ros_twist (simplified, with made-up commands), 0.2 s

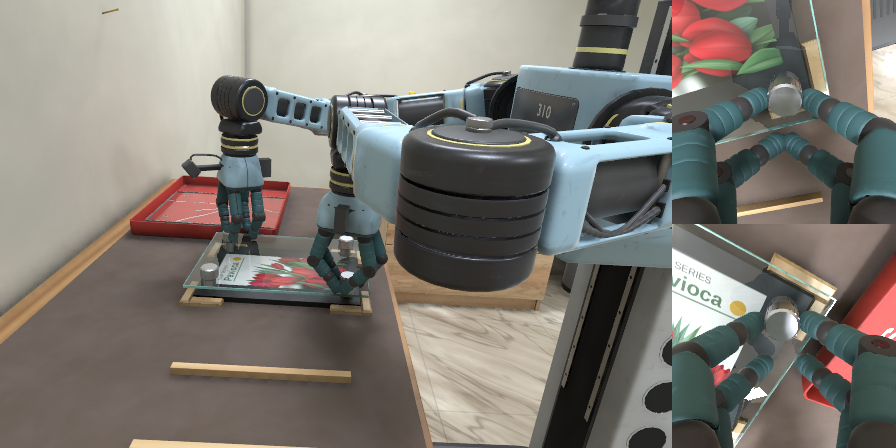R 549 -102 815, 0 0 -100, 46 -89 0, 22, tips 18 -20 131, 19 18 131, -19 18 130, -19 -16 130. L 372 67 813, 0 0 -100, -95 31 0, 19, tips 18 18 129, 19 -17 130, -19 -5 127, -19 6 127. Base. Camera 410 653 1118, -3 -94 -35, -100 1 7

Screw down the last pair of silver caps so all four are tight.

right_twist: {linear: {x: 0.001, y: 0.000, z: 0.003}, angular: {x: 0.00, y: 0.00, z: -0.07}}
right_gripper: {position: 0.026}
right_thumb: {thumb_x: 0.000, thumb_y: -0.024, thumb_z: 0.002}
right_index: {index_x: 0.000, index_y: 0.017, index_z: 0.000}
right_middle: {middle_x: 0.000, middle_y: -0.016, middle_z: 0.002}
right_ring: {ring_x: 0.000, ring_y: 0.015, ring_z: 0.002}
left_twist: {linear: {x: -0.003, y: -0.002, z: -0.001}, angular: {x: 0.00, y: 0.00, z: -0.03}}
left_gripper: {position: 0.004}
left_thumb: {thumb_x: 0.000, thumb_y: -0.010, thumb_z: -0.002}
left_index: {index_x: 0.000, index_y: 0.000, index_z: 0.000}
left_middle: {middle_x: 0.000, middle_y: 0.001, middle_z: 0.005}
left_ring: {ring_x: 0.000, ring_y: -0.004, ring_z: 0.006}
cmd_vel: {linear: {x: 0.000, y: 0.000}, angular: {z: 0.00}}
